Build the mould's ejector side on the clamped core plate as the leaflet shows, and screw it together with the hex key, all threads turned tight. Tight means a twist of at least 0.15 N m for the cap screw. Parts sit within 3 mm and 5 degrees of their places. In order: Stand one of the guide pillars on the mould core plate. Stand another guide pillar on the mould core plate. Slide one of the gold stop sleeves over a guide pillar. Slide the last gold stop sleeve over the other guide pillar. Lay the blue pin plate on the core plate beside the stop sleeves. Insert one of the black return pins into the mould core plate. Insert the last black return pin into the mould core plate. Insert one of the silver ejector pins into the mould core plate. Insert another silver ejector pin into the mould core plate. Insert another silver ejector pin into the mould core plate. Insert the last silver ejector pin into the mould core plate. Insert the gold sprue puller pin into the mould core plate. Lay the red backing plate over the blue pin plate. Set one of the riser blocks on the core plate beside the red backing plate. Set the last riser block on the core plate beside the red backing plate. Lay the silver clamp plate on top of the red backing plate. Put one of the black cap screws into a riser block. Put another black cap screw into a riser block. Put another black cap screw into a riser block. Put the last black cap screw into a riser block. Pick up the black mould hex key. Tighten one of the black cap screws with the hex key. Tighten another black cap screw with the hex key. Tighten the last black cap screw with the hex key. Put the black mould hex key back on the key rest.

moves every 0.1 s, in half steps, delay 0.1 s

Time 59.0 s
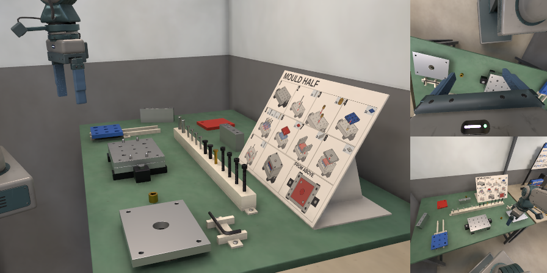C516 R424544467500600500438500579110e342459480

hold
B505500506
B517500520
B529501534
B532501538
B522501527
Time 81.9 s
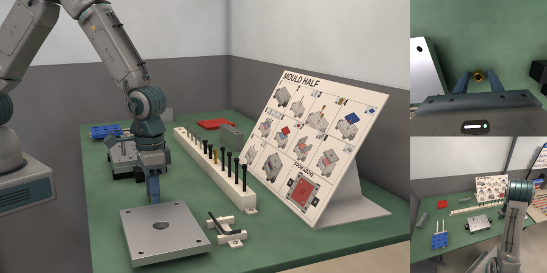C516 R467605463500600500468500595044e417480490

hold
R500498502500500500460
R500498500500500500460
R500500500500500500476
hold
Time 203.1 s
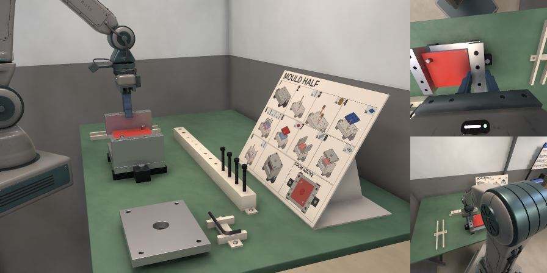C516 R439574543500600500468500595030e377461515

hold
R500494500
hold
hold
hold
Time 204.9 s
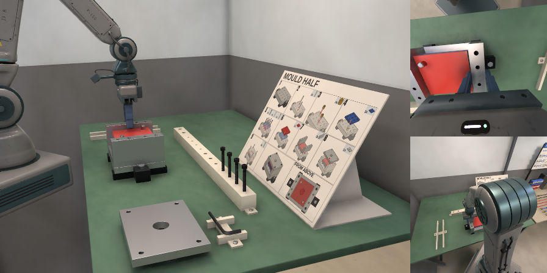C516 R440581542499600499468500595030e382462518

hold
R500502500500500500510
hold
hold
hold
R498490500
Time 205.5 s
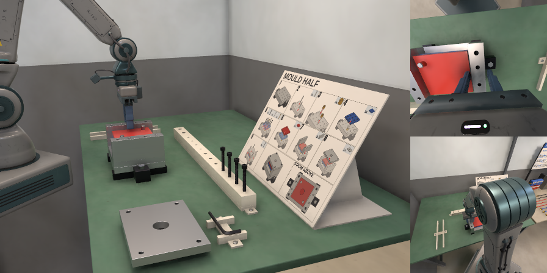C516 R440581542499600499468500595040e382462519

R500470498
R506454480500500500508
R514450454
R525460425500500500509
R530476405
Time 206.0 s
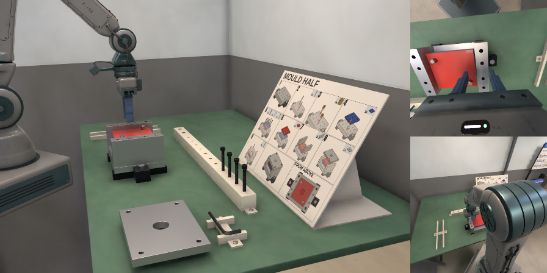C516 R441573538499600499468500595048e377461515

R532488395500500500510
R534496392
R533500390498500500509
R533502390
R534500392498500498510
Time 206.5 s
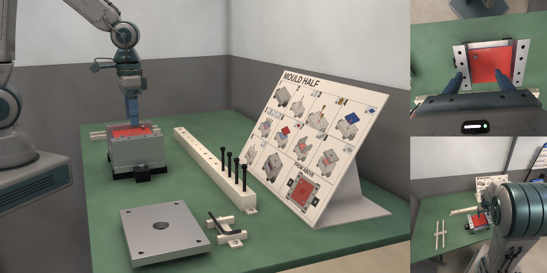C516 R449570512499600500468500595076e378461510

R534500392500500498500
R533500390500500498511
R535500390
R533500390
R534500392e553518470
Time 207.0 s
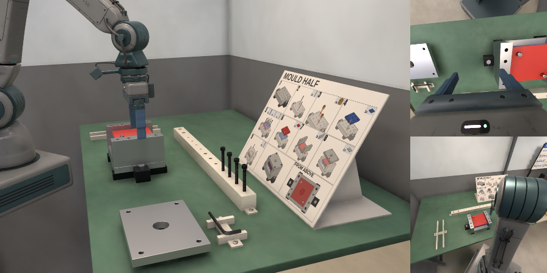C516 R458570484500600500468500595097e389463507

R534500392
R533500390
R533502390
R534504392
R533518397
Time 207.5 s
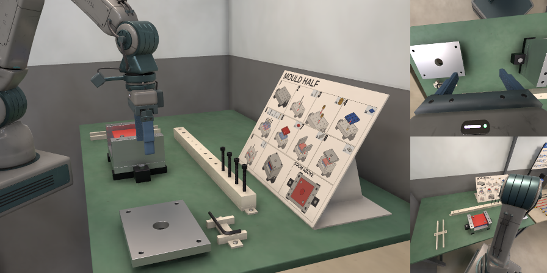C516 R466570456500600500468500595097e403469499

R528538406
R522564423
R516584450
R509582474
R502566491
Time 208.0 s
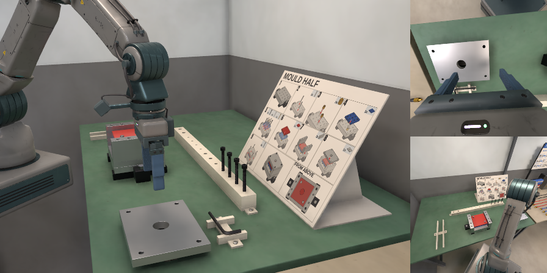C516 R473582434500600500468500595097e418480486

R500540498
hold
R500502500500500500500
hold
R500500502
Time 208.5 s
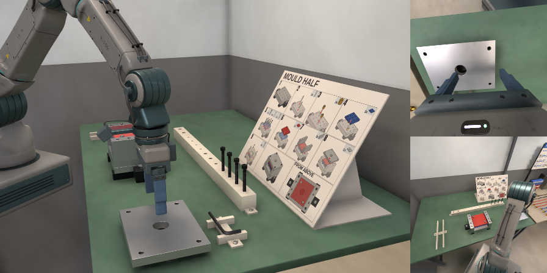C516 R473592433500600500468500595097e422484484

hold
hold
hold
R498514500
R497530503
R497538505
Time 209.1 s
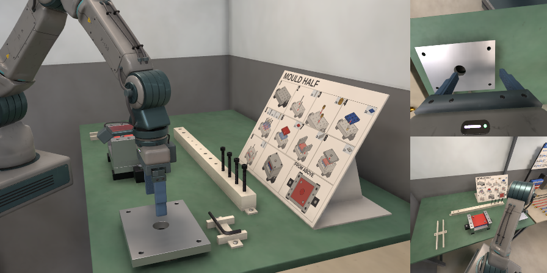C516 R473593433500600500468500595097e422484484

R497534505
R498530502
R498526500
R500514500
hold
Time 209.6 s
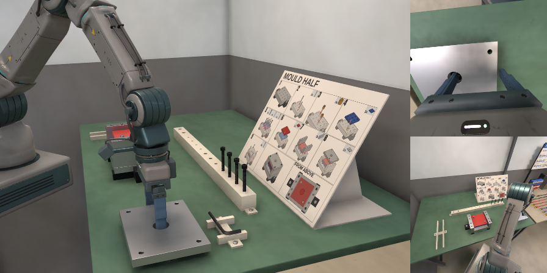C516 R473602433500600500468500595097e425487482

hold
R500500500500500500468
hold
hold
hold
R502490498
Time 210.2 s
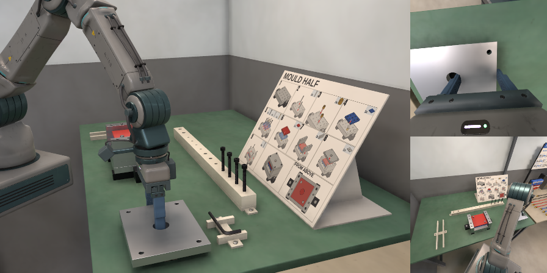C516 R472602434500600500468500595079e425488482

R502474498
R502450500
R500428498
R498406502
R499400506
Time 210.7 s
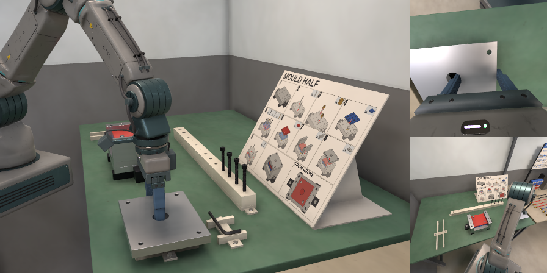C516 R472594434499600502468498595079e422485483

R499398515
R497402523
R494408536
R489420554
R484440569
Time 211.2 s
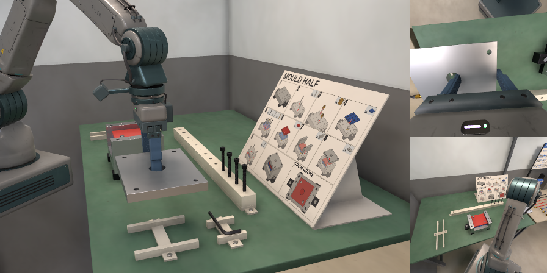C516 R472571438499600501468498595079e412475490

R483462582
R481480590
R480490595
R479492593
R479492591
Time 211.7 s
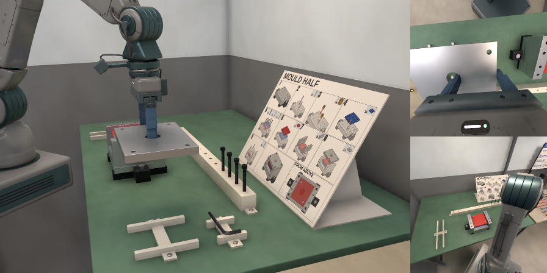C516 R467563460499600501468499595079e400467500

R485494571
R492494537
hold
hold
hold
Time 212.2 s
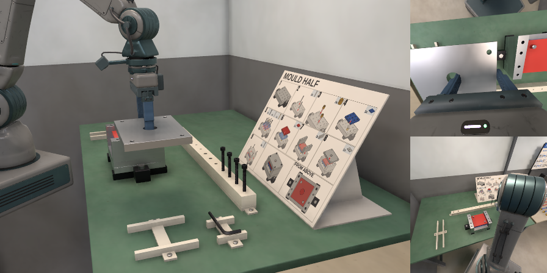C516 R464563474499600502468498595079e393464504

R492492537495500497500
R484492575493500497500
R478492597
R480492595
R481494590
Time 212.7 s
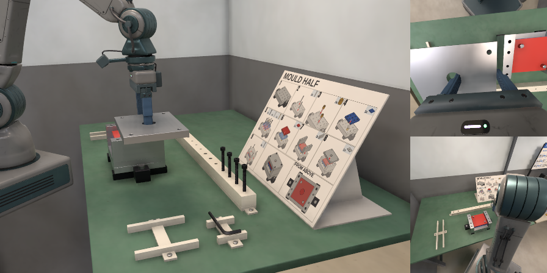C516 R461563486500600500468500595079e388463507

R479494593
R477492593
R479492593
R481494592
R481494592
